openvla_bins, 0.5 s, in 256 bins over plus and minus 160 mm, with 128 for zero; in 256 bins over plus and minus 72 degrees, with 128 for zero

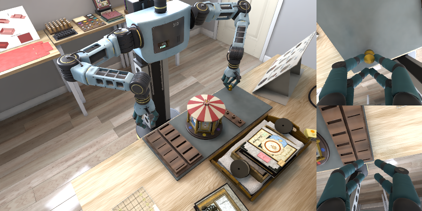R -52 72 906, 7 70 71, -91 34 -24, 22, tips 19 -19 131, 19 19 131, -19 19 131, -19 -19 131. L 439 -128 1247, 7 70 71, -98 17 -7, 14, tips 19 15 131, 19 -15 131, -19 -6 130, -19 6 130. Base. Camera 870, -7 -70 -71

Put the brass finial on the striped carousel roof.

128 128 128 128 128 128 51 128 128 128 128 128 128 128 128 128 128 128 128 119 128 109 127 116 116 0 128 122 125 128 138 123 128 137 121 128 119 122 128 128 128
